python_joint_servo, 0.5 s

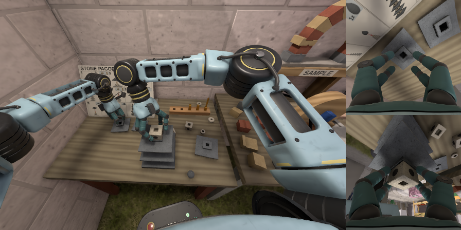R joints 108 8 -103 81 124 -101 131, 392 -14 890, -34 -19 -92, 49 -87 0, 50, tips 18 -33 131, 19 33 131, -19 34 131, -19 -33 131. L joints 92 23 -103 56 -82 81 -111, 606 179 777, 0 0 -100, -80 -60 0, 36, tips 19 26 131, 19 -26 131, -19 -26 131, -19 26 131. Torso joints 552. Base. Camera 132 -18 1251, 66 -16 -73, -23 -97 0
right.servo_j([1.887, 0.142, -1.792, 1.413, 2.170, -1.758, 2.284])
right.gripper.move(0.050)
right.move_thumb(0.018, -0.033, 0.131)
right.move_index(0.019, 0.033, 0.131)
right.move_middle(-0.019, 0.034, 0.131)
right.move_ring(-0.019, -0.033, 0.131)
left.servo_j([1.604, 0.394, -1.793, 0.972, -1.428, 1.413, -1.940])
left.gripper.move(0.036)
left.move_thumb(0.019, 0.026, 0.131)
left.move_index(0.019, -0.026, 0.131)
left.move_middle(-0.019, -0.026, 0.131)
left.move_ring(-0.019, 0.026, 0.131)
torso.move(0.552)
base.move(0.000, 0.000, 0.000)

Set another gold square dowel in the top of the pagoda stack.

right.servo_j([1.946, 0.147, -1.740, 1.369, 2.212, -1.850, 2.276])
right.move_index(0.019, 0.033, 0.132)
right.move_middle(-0.019, 0.033, 0.131)
right.move_ring(-0.019, -0.033, 0.132)
left.move_thumb(0.019, 0.027, 0.131)
